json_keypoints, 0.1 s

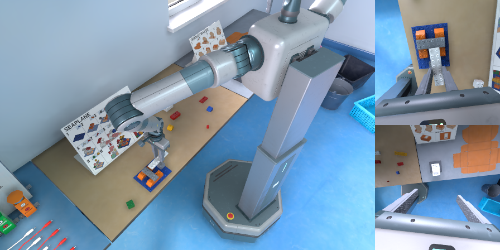R 414 -438 550, 0 0 -100, 0 -100 0, 128. L 239 506 70, 0 -1 -100, 96 28 0, 31. Base. Camera -468 846 1168, 54 -40 -74, -59 -80 0
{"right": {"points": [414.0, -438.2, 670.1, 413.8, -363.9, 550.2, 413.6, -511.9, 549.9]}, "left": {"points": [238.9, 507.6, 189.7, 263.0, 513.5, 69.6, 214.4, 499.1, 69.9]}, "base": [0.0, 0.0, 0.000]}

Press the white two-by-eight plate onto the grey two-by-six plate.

{"right": {"points": [413.7, -438.0, 670.1, 413.7, -363.9, 550.2, 413.5, -511.9, 550.0]}, "left": {"points": [214.2, 547.7, 177.0, 224.2, 549.7, 57.1, 204.8, 544.8, 57.0]}, "base": [0.0, -0.1, 0.000]}
